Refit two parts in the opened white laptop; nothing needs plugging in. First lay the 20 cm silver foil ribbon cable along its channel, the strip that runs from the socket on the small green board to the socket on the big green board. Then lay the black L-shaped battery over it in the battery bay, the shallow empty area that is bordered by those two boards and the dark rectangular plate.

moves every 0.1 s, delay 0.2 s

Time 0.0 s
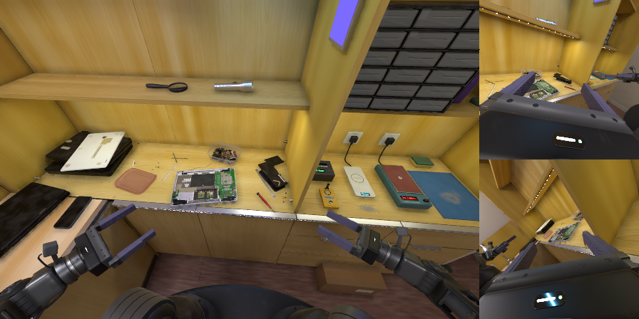C544 R574645327424511564562542567110e619599210 L432630321567507574574502433110e415581204

hold
R495500502498500499500
R488500504494500497500
R477500507488499494500
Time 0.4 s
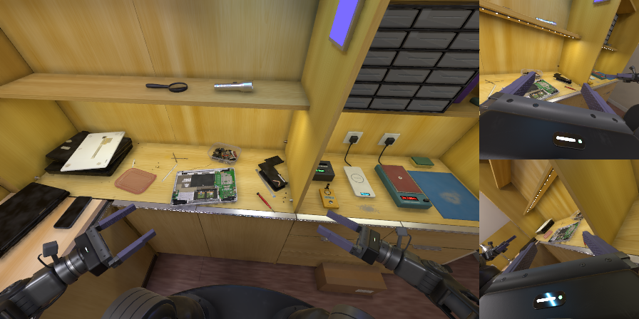C544 R574645327424511564562542567110e619599210 L432630321567507574574502433110e415581204

R466501510482499492500
R458501512479499490500
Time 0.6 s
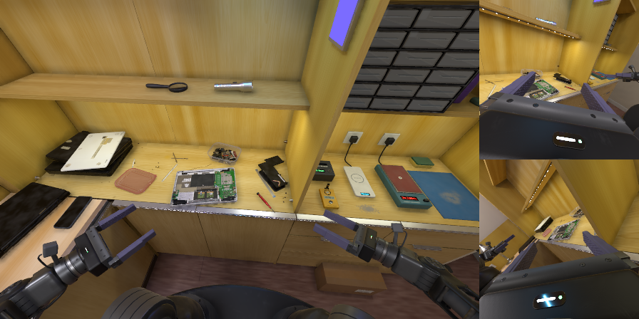C544 R572645328424515563562543565110e618595211 L432630321567507574574502433110e415581204

R454501513477499489500
R453502515477500488500e472441551
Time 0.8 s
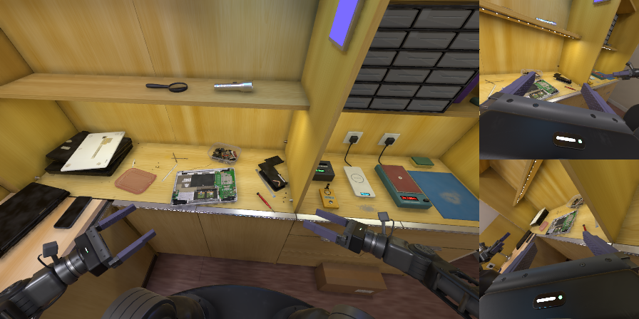C544 R562645331425532558565549558110e617585216 L432630321567507574574502433110e415581204

R454504519479501487484e465447554
R457505523482503487500
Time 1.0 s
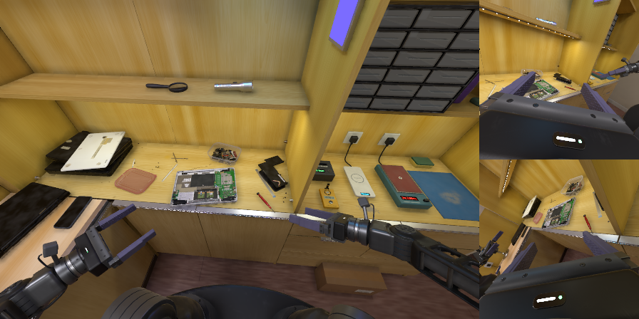C544 R552645334428548550569553549110e612571226 L432630321567507574574502433110e415581204

R460506527485505488469
R464507532489506488500
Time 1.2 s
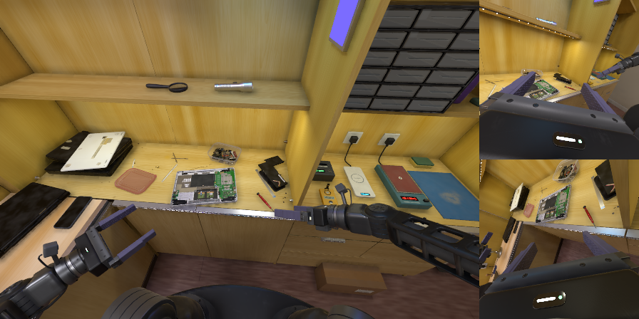C544 R542647338434562542575552540110e605559238 L432630321567507574574502433110e415581204

R469509537493508487464
R473511541497509486500
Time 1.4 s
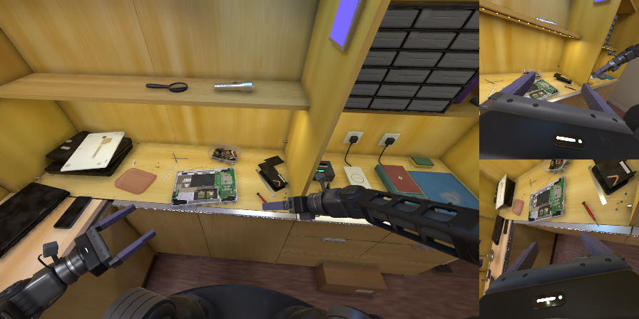C544 R534648344442573537581549532096e593550250 L432630321567507574574502433110e416581204

R477512544501510487467
R481514546503510487500
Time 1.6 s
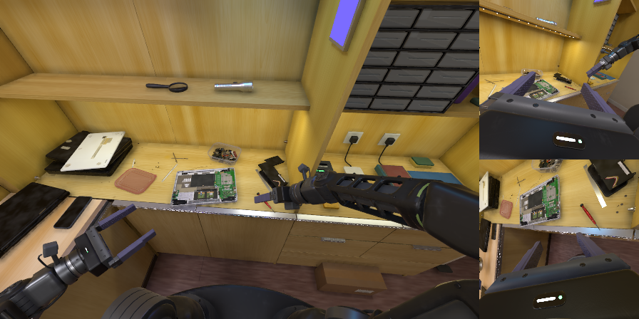C544 R528651352453580537588541524078e577544261 L432630320567507574574501433110e416581204

R486516547504509487470
R491519547505506489500
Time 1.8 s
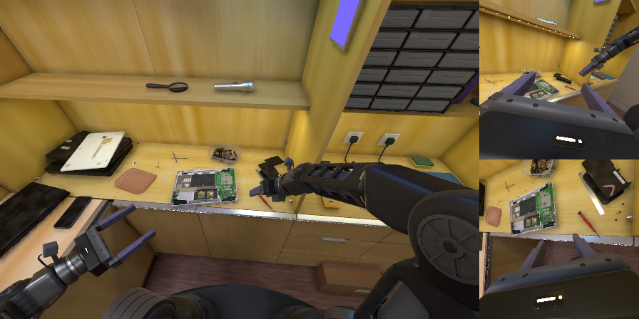C544 R524653359461583539592534519064e561543268 L432630320567507574574501433110e416581204

R498522547506504490474
R506525546506501491500
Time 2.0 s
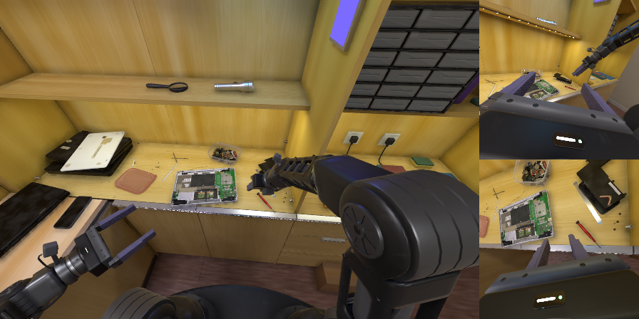C544 R520658372475586544597522513042e546545275 L432630320567507574574501433110e416581204

R511527543507498493486 L501499500
R518528540507496495500
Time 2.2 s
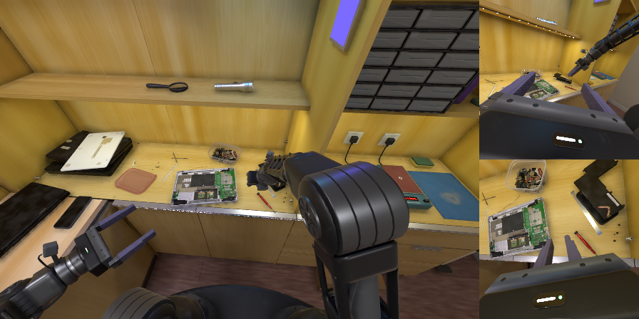C544 R519664381482586547598514512024e537550283 L432630320567507574574501433110e416581204

R523528537506493497500
R525527533506492498500
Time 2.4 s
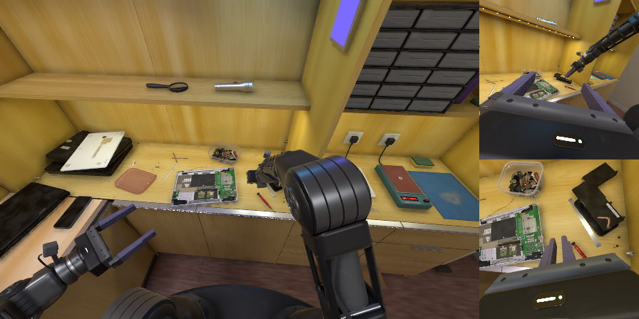C544 R522671390485585550599509514014e535555291 L432630321567507574574501433110e416581204

R525525530506492498500
R521519524505493499500
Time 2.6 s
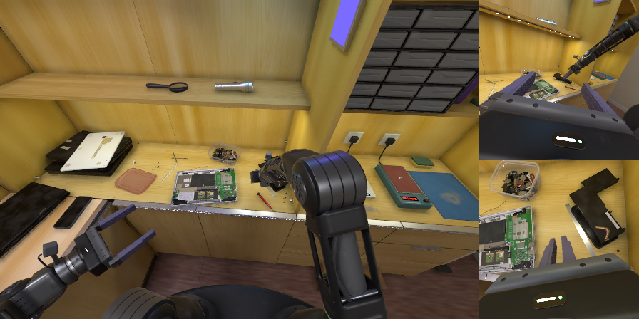C544 R525677396485584552598506518014e540560300 L432630321567507574574501433110e416581204

R515511517504495500500
R510503510503497500500
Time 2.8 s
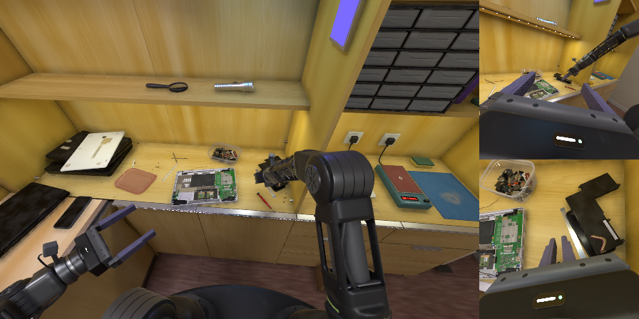C544 R531684403483583554597503525014e549566307 L432630320567507574574501433110e416581204

R505499504
R503498501
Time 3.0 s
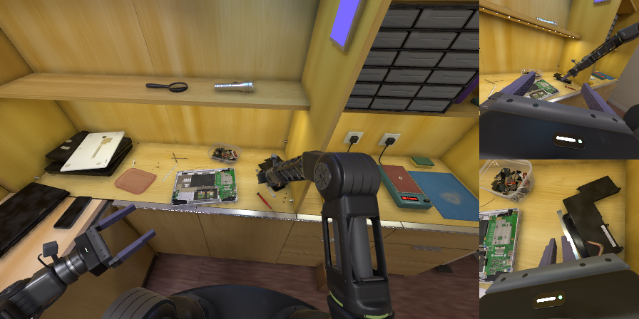C544 R533687406482582555596503528014e556570311 L432630320567507574574501433110e416581204

hold
hold
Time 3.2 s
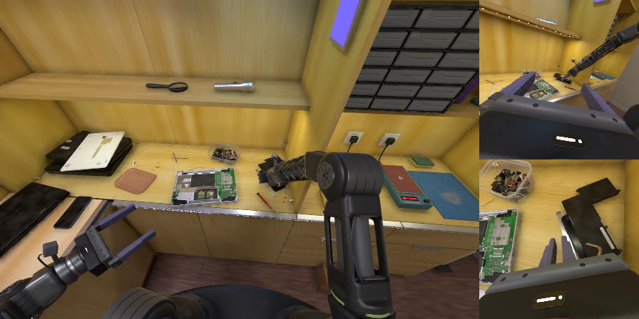C544 R534687407481581555596503529014e558570312 L432630321567507574574501433110e416581204

hold
hold
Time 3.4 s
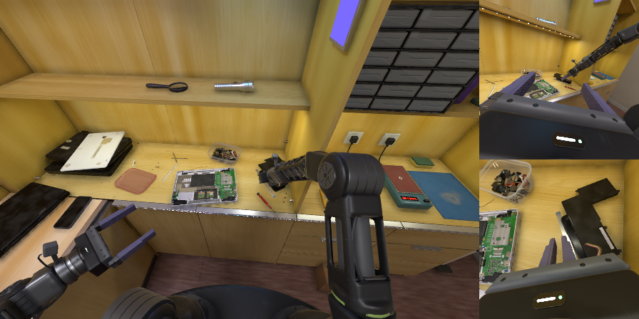C544 R534687407481581556596503529014e558570311 L432630321567507574574501433110e416581204

R501498499
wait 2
R501501500
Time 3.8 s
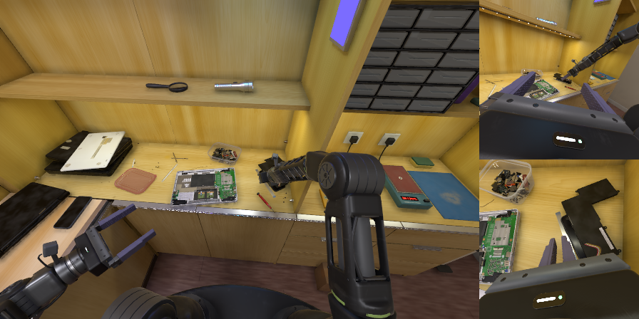C544 R534686407481581556596503529014e559570311 L432630321567507574574501433110e416581204

R502507502
R502513504
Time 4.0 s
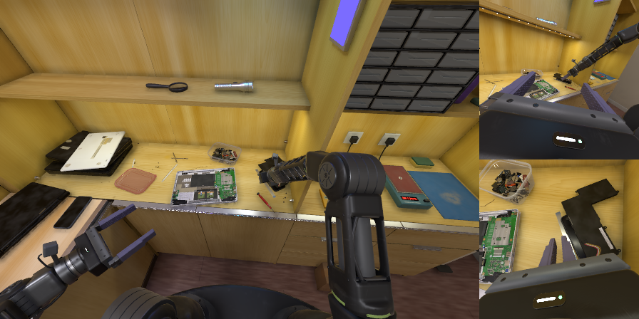C544 R534686407481581556596503529014e559570311 L432630321567507574574501433110e416581204

R502516504
R501514503
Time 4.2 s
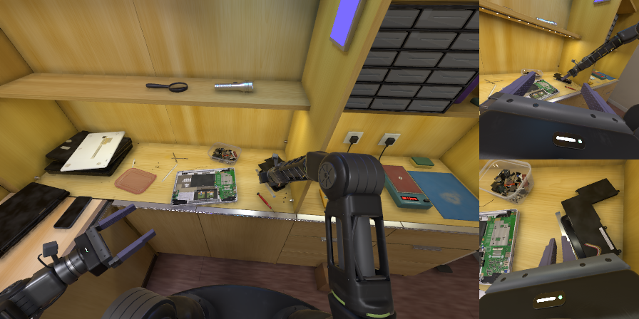C544 R534688407481581556596503529014e559571312 L432630321567507574574501433110e416581204

R501511501
R501507500
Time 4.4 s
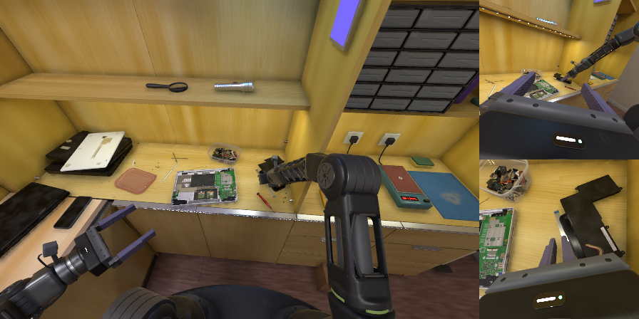C544 R535691408481581556596503529014e560574314 L432630320567507574574501433110e416581204

R500503496
R501502491
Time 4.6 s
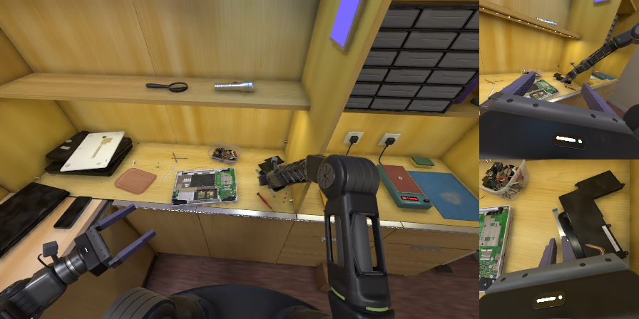C544 R535694409481581556596503529014e562576315 L432630320567507574574501433110e416581204

R501502486
R501502480
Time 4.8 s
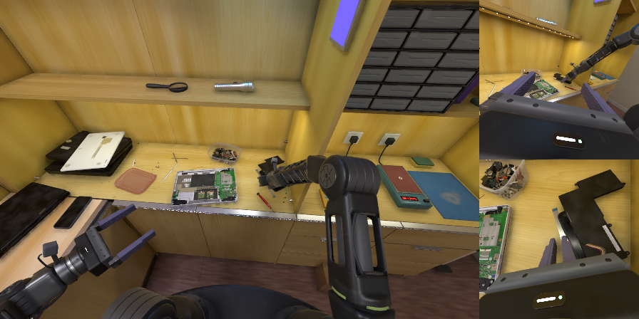C544 R535694409481581556596502529014e563577316 L432630321567507574574501433110e416581204

R501502478
R501502478
